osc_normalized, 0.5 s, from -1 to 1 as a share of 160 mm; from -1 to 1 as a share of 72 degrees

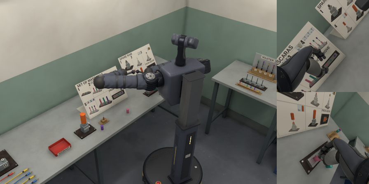R 487 -13 97, 2 -1 -100, 71 -70 2, 0, tips 24 46 120, 22 53 124, 7 56 125, -10 43 55, -22 42 51. L 469 280 169, 0 -1 -100, -100 0 0, 31, tips 15 -24 125, 24 -70 125, 7 -70 125, -10 -41 66, -22 -39 60. Base. Camera -1287 996 1494, 72 -36 -59, -45 -89 0

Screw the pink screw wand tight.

[0.005, 0.002, 0.003, 0.001, -0.004, -0.001, 1.00, -0.007, 0.004, -0.003, 0.004, -0.005, -0.003, -0.001, -0.003, 0.000, 0.000, 0.000, 0.000, 0.000, 0.000, 0.000, 0.000, 0.000, 0.000, 0.000, 0.000, 0.000, 0.36, 0.000, 0.000, 0.000, 0.000, 0.000, 0.000, 0.000, 0.000, 0.000, 0.000, 0.000, 0.000, 0.000, 0.000, 0.000, 0.000, 0.000, 0.000]
